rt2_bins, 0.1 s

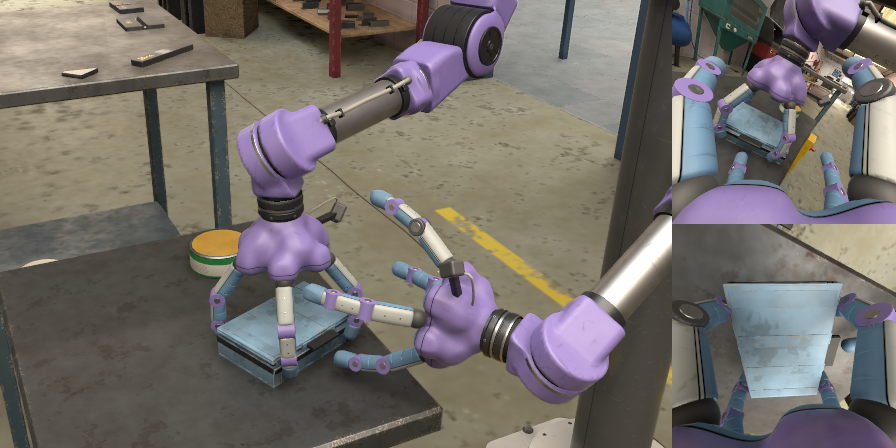R 669 -214 25, 0 5 -100, 68 74 3, 153, tips 0 -89 179, 84 1 179, 2 83 179, -86 -2 179. L 626 -114 130, 18 -98 3, -31 -2 95, 195, tips 0 110 179, 110 0 179, 0 -110 179, -110 0 179. Camera 1312 507 683, -64 -62 -45, -70 71 1

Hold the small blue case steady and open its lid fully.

0 128 128 128 128 128 128 75 128 128 128 128 128 128 128 128 128 128 128 128 128 128 128 128 128 128 0 128 128 128 128 128 128 128 128 128 128 128 128
